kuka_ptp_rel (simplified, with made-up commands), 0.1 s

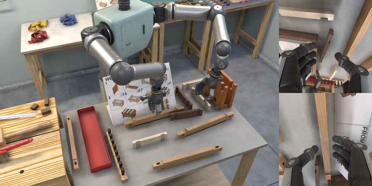R joints 92 18 -116 119 -65 -9 32, 365 -58 931, -3 1 -100, -92 39 3, 34, tips 0 -27 145, 23 25 146, 0 25 146, -23 25 146. L joints 94 41 -107 94 -68 19 -54, 519 177 998, -16 -27 -95, 94 -32 -7, 44, tips 0 32 145, 23 -30 147, 0 -30 147, -23 -30 147. Torso joints 845. Base. Camera 1126 -832 1995, -58 49 -65, 67 74 -3

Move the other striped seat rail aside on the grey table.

R: GRIP(33.9)
L: PTP_REL {A1 -1.02, A2 -3.58, A3 0.15, A4 -6.15, A5 0.93, A6 2.37, A7 -1.87}
